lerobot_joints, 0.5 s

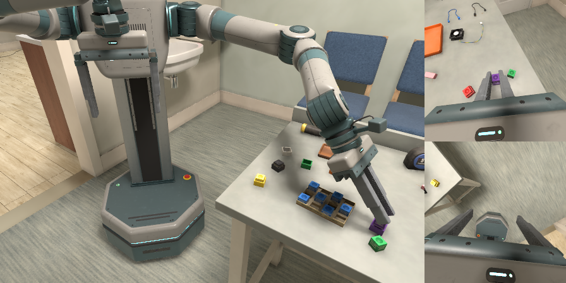R joints 103 11 -86 86 -77 97 -104, 602 29 228, 0 0 -100, 0 -100 0, 128. L joints 84 47 -95 64 51 -58 68, 856 566 49, 55 39 -74, 58 -82 0, 21. Torso joints 646. Camera 1201 121 498, -83 15 -53, 18 98 0
{"right_j1.pos": 103.3, "right_j2.pos": 10.9, "right_j3.pos": -86.4, "right_j4.pos": 85.7, "right_j5.pos": -77.5, "right_j6.pos": 97.0, "right_j7.pos": -104.0, "right_grip.pos": 100, "left_j1.pos": 84.1, "left_j2.pos": 47.1, "left_j3.pos": -95.4, "left_j4.pos": 64.4, "left_j5.pos": 50.8, "left_j6.pos": -57.5, "left_j7.pos": 68.1, "left_grip.pos": 16, "t1.pos": 645.9}

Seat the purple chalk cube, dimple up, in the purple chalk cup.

{"right_j1.pos": 103.3, "right_j2.pos": 10.9, "right_j3.pos": -86.4, "right_j4.pos": 85.7, "right_j5.pos": -77.5, "right_j6.pos": 97.0, "right_j7.pos": -104.0, "right_grip.pos": 100, "left_j1.pos": 82.7, "left_j2.pos": 46.7, "left_j3.pos": -95.3, "left_j4.pos": 63.6, "left_j5.pos": 50.0, "left_j6.pos": -56.4, "left_j7.pos": 68.9, "left_grip.pos": 13, "t1.pos": 645.9}
